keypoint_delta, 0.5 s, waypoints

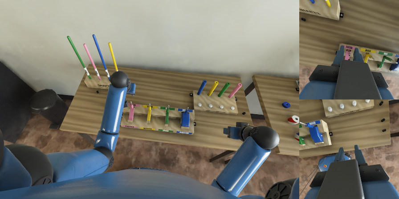R 387 684 238, 4 91 41, 99 0 -11, 34. L -115 686 464, 4 94 35, 99 0 -11, 32. Base. Camera 872, 0 85 52, 100 0 0

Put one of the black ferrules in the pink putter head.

R499500500 L413488573501496511501495510 B500500500
